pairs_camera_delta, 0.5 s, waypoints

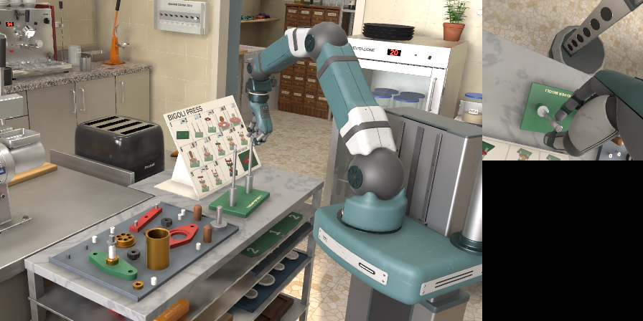R 37 -71 1620, -41 58 71, 45 80 -40, 11, tips 15 28 125, 16 63 125, 7 45 63. Base. Camera 670, 6 -94 -33

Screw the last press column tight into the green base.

position x=+1 y=-1 z=+2 rotation rx=+2.1 ry=-37.1 rz=-12.9 grip=+1 thumb thumb_x=+0 thumb_y=+0 thumb_z=+0 index index_x=-1 index_y=+1 index_z=+0 middle middle_x=-1 middle_y=-1 middle_z=+8
